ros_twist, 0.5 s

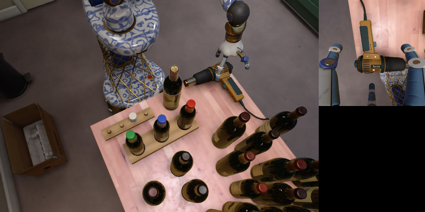R 516 328 130, 23 1 -97, -54 -83 -14, 142, tips 0 -83 147, 71 41 146, -71 41 146. Base. Camera 864 -159 921, -36 16 -92, 43 90 -1

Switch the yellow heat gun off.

twist: {linear: {x: 0.078, y: -0.002, z: 0.029}, angular: {x: 0.13, y: -0.39, z: 0.57}}
gripper: {position: 0.142}
thumb: {thumb_x: 0.000, thumb_y: 0.000, thumb_z: 0.000}
index: {index_x: 0.000, index_y: 0.000, index_z: 0.000}
middle: {middle_x: 0.000, middle_y: 0.000, middle_z: 0.000}
cmd_vel: {linear: {x: 0.000, y: 0.000}, angular: {z: 0.000}}
